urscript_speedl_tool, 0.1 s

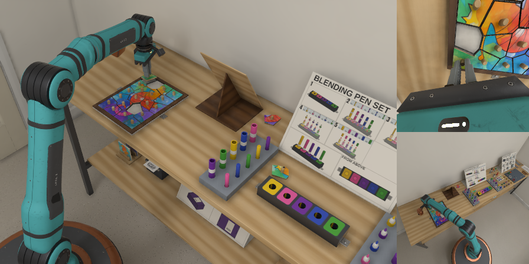R -221 1045 1445, 0 100 0, -35 0 -94, 11. Base. Camera 1092, 0 69 72, 100 1 0

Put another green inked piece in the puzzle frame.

speedl(in_tool([-0.007, 0.000, 0.048, -0.01, 0.00, -0.09]), a=5)
rq_move(255)
set_base([0.000, 0.000, 0.00])
